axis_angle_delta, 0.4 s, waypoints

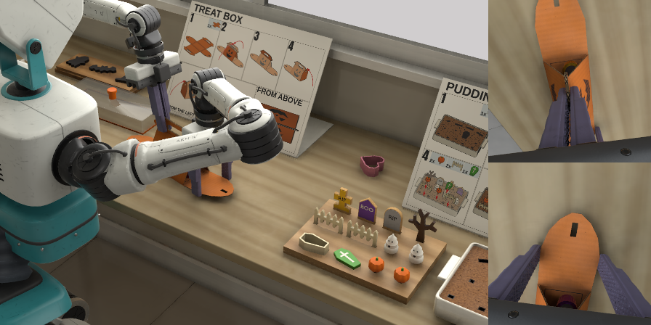R 375 -223 19, 0 -1 -100, -100 8 0, 83. L 389 -57 99, -2 -20 -98, 100 -8 0, 4. Base. Camera -741 -1285 1111, 63 54 -56, 65 -76 0

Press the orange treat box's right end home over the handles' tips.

right position: 0.1 0.9 2.6; rotation: 0.99 -0.12 -0.05 6.8; gripper: 8.2
left position: 0.0 0.0 0.0; rotation: -0.66 -0.36 0.66 0.1; gripper: 0.2
base: 0.0 0.0 0.0
